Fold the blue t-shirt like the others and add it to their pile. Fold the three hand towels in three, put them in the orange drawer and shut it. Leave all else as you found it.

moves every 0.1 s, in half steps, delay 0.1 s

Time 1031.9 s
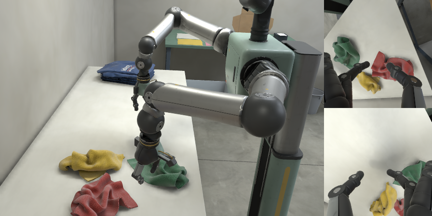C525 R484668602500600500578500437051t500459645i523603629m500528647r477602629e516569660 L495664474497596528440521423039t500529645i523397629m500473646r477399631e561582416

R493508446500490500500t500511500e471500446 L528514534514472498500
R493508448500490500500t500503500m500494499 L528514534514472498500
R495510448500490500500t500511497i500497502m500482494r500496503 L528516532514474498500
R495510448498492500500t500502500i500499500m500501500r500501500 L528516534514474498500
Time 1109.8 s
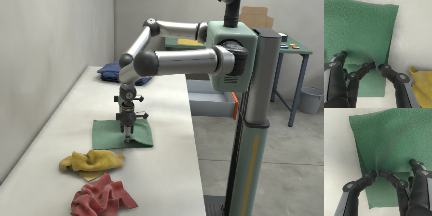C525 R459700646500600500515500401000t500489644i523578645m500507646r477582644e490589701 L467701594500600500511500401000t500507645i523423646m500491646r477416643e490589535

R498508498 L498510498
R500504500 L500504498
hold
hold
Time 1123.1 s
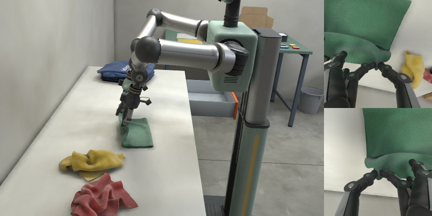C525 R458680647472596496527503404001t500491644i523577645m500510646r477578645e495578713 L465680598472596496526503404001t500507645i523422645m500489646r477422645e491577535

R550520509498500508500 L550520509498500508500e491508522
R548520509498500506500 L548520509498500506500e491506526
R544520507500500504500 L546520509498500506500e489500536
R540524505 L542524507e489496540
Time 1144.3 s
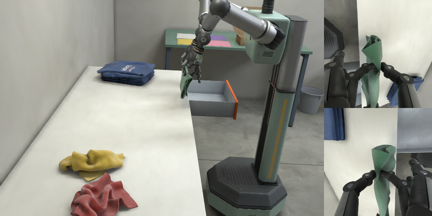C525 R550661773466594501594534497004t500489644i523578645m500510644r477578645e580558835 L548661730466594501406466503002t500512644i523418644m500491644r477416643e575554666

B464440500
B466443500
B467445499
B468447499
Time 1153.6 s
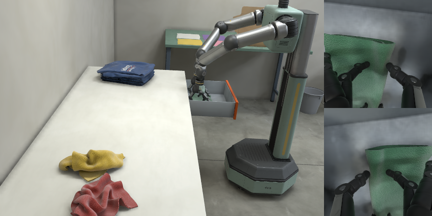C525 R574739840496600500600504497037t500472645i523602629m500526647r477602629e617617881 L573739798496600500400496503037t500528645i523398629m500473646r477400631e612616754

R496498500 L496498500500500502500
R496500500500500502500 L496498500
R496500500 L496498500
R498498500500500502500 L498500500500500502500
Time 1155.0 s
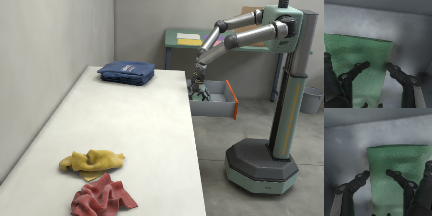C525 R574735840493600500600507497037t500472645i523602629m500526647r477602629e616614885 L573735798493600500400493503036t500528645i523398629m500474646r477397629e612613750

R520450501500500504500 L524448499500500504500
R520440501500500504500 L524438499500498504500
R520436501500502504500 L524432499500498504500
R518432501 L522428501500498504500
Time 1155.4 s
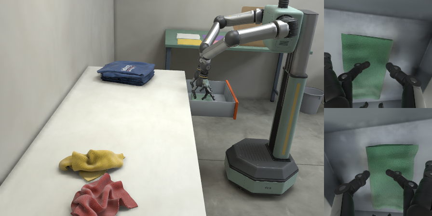C525 R578723840490599500599510497037t500472645i523602629m500526647r477602629e615605892 L577723798490600501401490502036t500528645i523398629m500474646r477397629e611604742

R518430501500502502500 L522428501500496504500e499452478
R518430501500504504500 L518428497
R518434503 L516430493500498502500
R518438505498504502500e503458522 L514434492502496502500
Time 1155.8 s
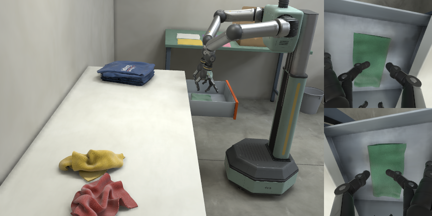C525 R582709841487599500599513495037t500472645i523602629m500526647r477602629e616596898 L581707797487599501401487500036t500528645i523398629m500474646r477397629e611594736

R518438507498508502500e505460526 L512436488504492502500
R520440511496514500500e509468530 L511438482506488502500e505484480
R523442515494518500500 L511438478506486502500e517464457
R523444521494520500500 L513440472508486502500
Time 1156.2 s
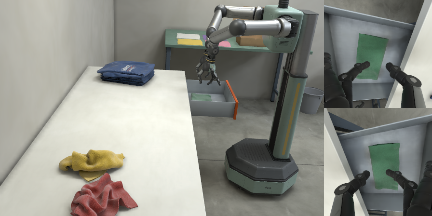C525 R586695843486599499598514487037t500472645i523602629m500526647r477602629e618588906 L583694794485599503401486493036t500528645i523398629m500474646r477397629e614587728

R525446527492522500500 L513440468510486500500
R523446529492522500500 L513442464510486500500
R525446535494522500500 L513444460508486500500
R525448539494522500500 L512444456508486500500
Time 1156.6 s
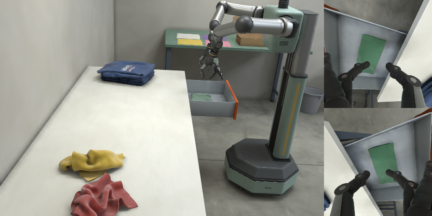C525 R590685848485599496595514472037t500472645i523602629m500526647r477602629e622584914 L585682788484598508403486482036t500528645i523398629m500474646r477397629e619582718

R528450543492520500500 L512446452508486500500
R528450545492520500500 L512446448508486502500
R528454547494522498500e542478557 L512448446508488502500
R528458547494520498500e544480552 L510454446508488500500
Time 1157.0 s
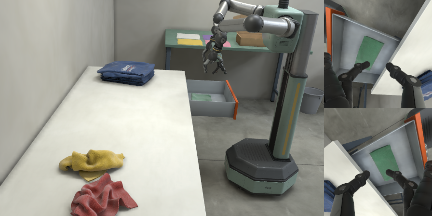C525 R595674857483598493589512457037t500472645i523602629m500526647r477602629e630580927 L587670777483598512405487471036t500528645i523398629m500474646r477397629e629578704

R526462545494518500500e546486550 L508458448508488500500
R521470541496514500500 L504466454506490500500
R517476535496512500500 L505472462504492500500
R513482528496510500500 L503480470504494500500
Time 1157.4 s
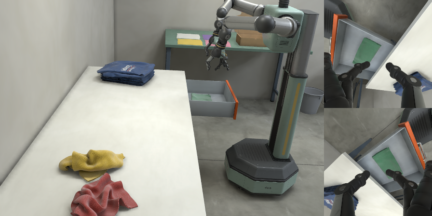C525 R601666866482598491583510445037t500472645i523602629m500526647r477602629e640576938 L589662766481597516408488463036t500528645i523398629m500474646r477397629e640576693

R511486520498508500500 L503486478502496500500
R508492510 L502492488
hold
hold
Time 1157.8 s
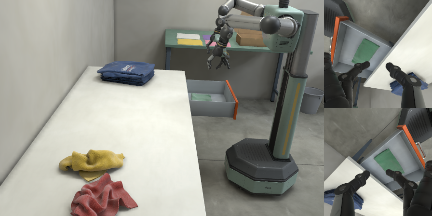C525 R603663871481598490579509440037t500472645i523602629m500526647r477602629e645576942 L589658761481597517409489460036t500528645i523398629m500474646r477397629e644576689

L502498502
hold
hold
R502498500
hold
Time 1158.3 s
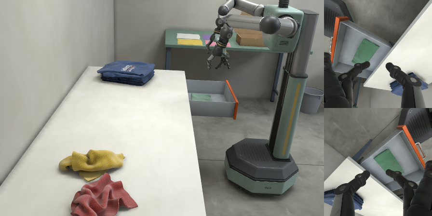C525 R603663871481598490579509440037t500472645i523602629m500526647r477602629e645576942 L589658761481597517409489460036t500528645i523398629m500474646r477397629e644576689

hold
B500501500
B502503500
B504507500
B505512500
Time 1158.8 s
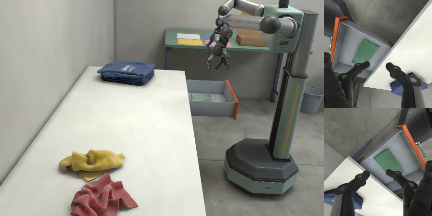C525 R602663870481598490579509440037t500472645i523602629m500526647r477602629e644576941 L588658760481597517409489460036t500528645i523398629m500474646r477397629e643576688

B507516500
B509519500
R502498496 B511523501
B512527501
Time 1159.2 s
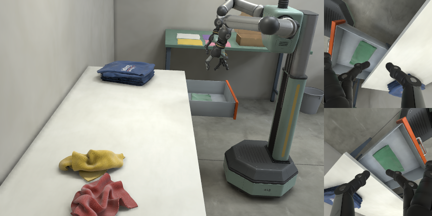C525 R598663861481598490579509440037t500472645i523602629m500526647r477602629e640576933 L584658752481597517409489459036t500528645i523398629m500474646r477397629e640576680

B514531500
B516534500
B517537500
B518540501
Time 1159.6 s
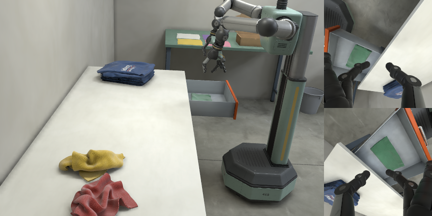C525 R591663847481598490580509440037t500472645i523602629m500526647r477602629e633576918 L577658737481597517409489459036t500528645i523398629m500474646r477397629e633576666

B520544500
B521547500
B523550501
B524552501
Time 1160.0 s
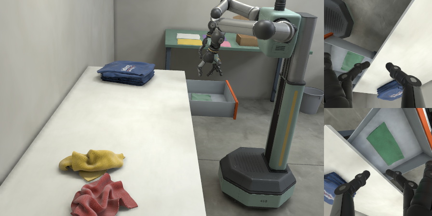C525 R582663830481598490580509440037t500472645i523602629m500526647r477602629e626576904 L569658720481597517409489459036t500528645i523398629m500474646r477397629e626576651

B525555500
B526557500
B527559501
B528561501
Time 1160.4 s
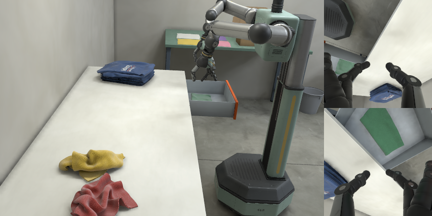C525 R570663806481598490580509440037t500472645i523602629m500526647r477602629e614576881 L557658696481597517409489459036t500528645i523398629m500474646r477397629e614576628

B529564501
B530565501
B530566501
B531566500
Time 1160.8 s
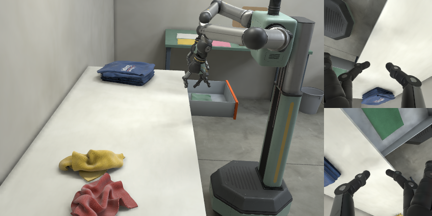C525 R557663778481598490580509441037t500472645i523602629m500526647r477602629e600576854 L543658668481597517410489459036t500528645i523398629m500474646r477397629e601576601

B531568500
B531568501
B531569501
B532569501
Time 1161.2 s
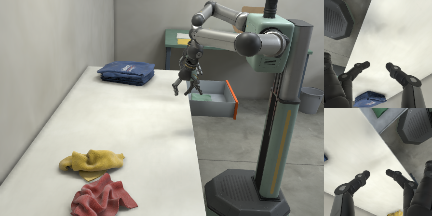C525 R542663749481598490580509441037t500472645i523602629m500526647r477602629e586576825 L529658639481597517410489459036t500528645i523398629m500474646r477397629e587576572

B532569501
B532569501
B531568500
B530567500
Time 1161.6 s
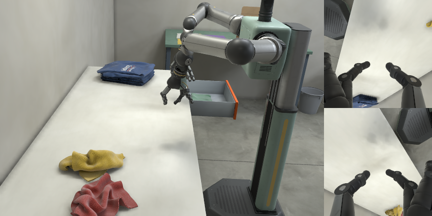C525 R527663719481598490580509441037t500472645i523602629m500526647r477602629e571576795 L515658609481597517410489459036t500528645i523398629m500474646r477397629e573576542

B530567501
B530566501
B530564501
B529563500
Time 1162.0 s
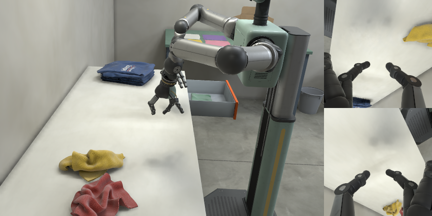C525 R514663690481598490580509441037t500472645i523602629m500526647r477602629e557576766 L501658581480597517410489458036t500528645i523398629m500474646r477397629e560576513

B528561500
B527559501
B526556501
B525554501
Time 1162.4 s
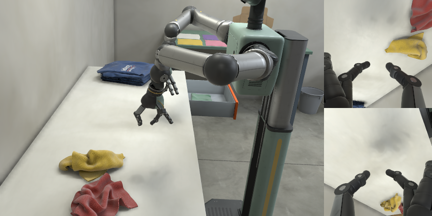C525 R501663664482598490580509441037t500472645i523602629m500526647r477602629e544576739 L488659554481597517410489458036t500528645i523398629m500474646r477397629e547576487

B523551500
B522549500
B521546500
B520543501
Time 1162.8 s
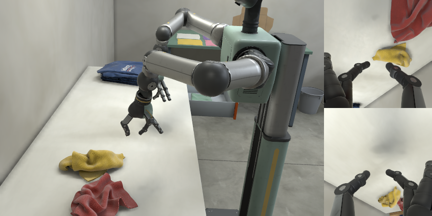C525 R490663642481598490580509441037t500472645i523602629m500526647r477602629e533576717 L478658532480597517410489458036t500528645i523398629m500474646r477397629e536576464

B518540501
B517536500
B515533500
B514530500
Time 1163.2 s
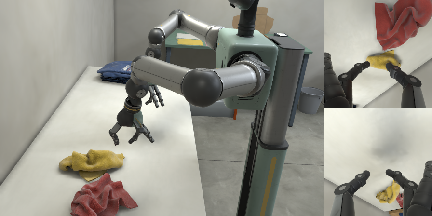C525 R481663623482598490580509441037t500472645i523602629m500526647r477602629e523576696 L469658514481597517410489458036t500528645i523398629m500474646r477397629e526576443

B512526500
B510522500
B508518501
B507515501
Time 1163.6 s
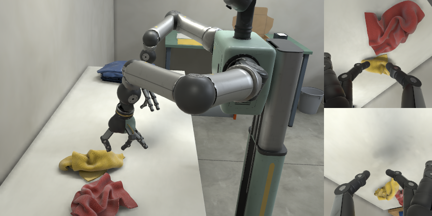C525 R477663614482598490580509441037t500472645i523602629m500526647r477602629e519576688 L465659504481597517410489458036t500528645i523398629m500474646r477397629e522576435

B505511500
B503507500
hold
hold
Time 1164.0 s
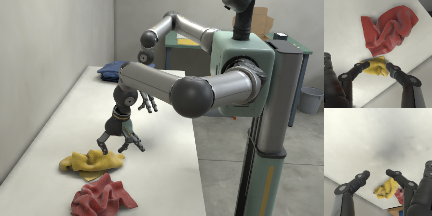C525 R475663610482598490581509441037t500472645i523602629m500526647r477602629e516576683 L463658500480597517410489458036t500528645i523398629m500474646r477397629e520576430

hold
R500500494500502500500t500503500m500497500 L500500504500498500500t500499500m500501500
R498502480500504498500m500496499 L494506506500496498500t500496499i500501501m500506499r500502502
R493504466500506496500t500511497i500496503m500483495r500496503 L490510508500494498500t500499500i500499500m500501500r500501500
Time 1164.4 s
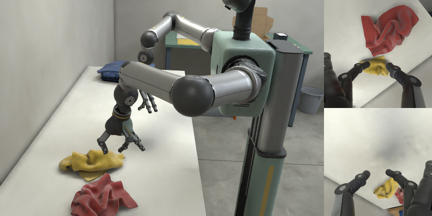C525 R475664609482598490580509440033t500473645i523602629m500524647r477602629e514576681 L462659501481597516411489457034t500527645i523398629m500475646r477397629e519576431

R491506458498510494500t500502500i500501500m500498500r500501500 L486514510500494498500t500497499i500500501m500504499r500501501
R489508452498512494500t500505499i500500501m500494499r500500501 L484516514500492498500t500501501i500499500m500498501r500499499
R489512448498512494500t500498501i500502498m500506502r500502498 L482518518500490496500
R489516444498514492500 L482518518500488496500
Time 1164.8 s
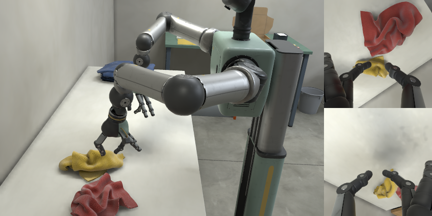C525 R472666598486599490575504434022t500478644i523603629m500518645r477603629e505576672 L459663504482597515413492451033t500526645i523397629m500476647r477398629e514577435

R487520444498514492500 L482520518500488496500
R487522448498514492500e463508447 L480520518498488496500
R487522450498514494500i500502498r500502498 L480520520498488496500
R487524452498514494500 L480518520500490496500
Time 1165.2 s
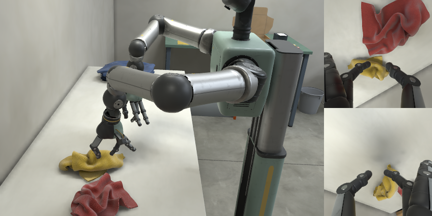C525 R469671587491599490567499426027t500477645i523598633m500521646r477598633e497578660 L454668508484598513418494443034t500527645i523398630m500475647r477397629e507578441

R487526454498514492500i500502498r500502498 L480518518500490498500
R487526454498514492500i500505495r500505496 L480520518500488498500
R487528456498512494500 L480520520500488496500
R485530458500512494500 L482518520500488496500
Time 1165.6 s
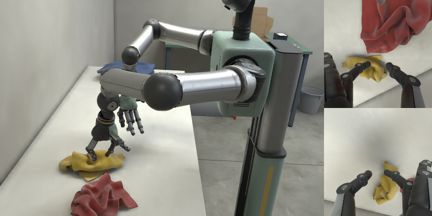C525 R465677577496599490559494420027t500477645i523597634m500521646r477599632e491583650 L449672512486598511423497437034t500527645i523398630m500475647r477397629e502580447

R485532460500514492500 L482518520500490496500
R487534464500512492500r500502498 L480518518500490496500
R487536466502510494500 L480520518500488496500
R488538472502510496500 L482516518500490498500
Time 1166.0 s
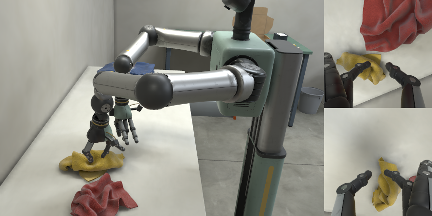C525 R462685568501600491551492415027t500477645i523598633m500521646r477601631e488589639 L445677516489599510428499430034t500527645i523398630m500475647r477397629e497583453

R490532478502508496500r500502498 L486512514500492498500
R494526484502506496500r500503497 L492510510498494498500
R496516490 L496506508498496500500
R500508496500502500500 L498502506
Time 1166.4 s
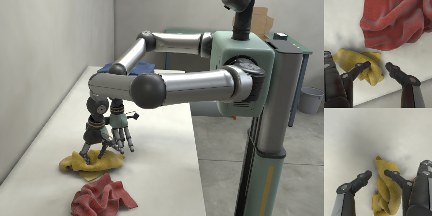C525 R460691564504600492547491412027t500477645i523598633m500521646r477601631e486592633 L442679518490599509431500427034t500527645i523398630m500475647r477397629e495584457

hold
hold
hold
R504504502
R506512502
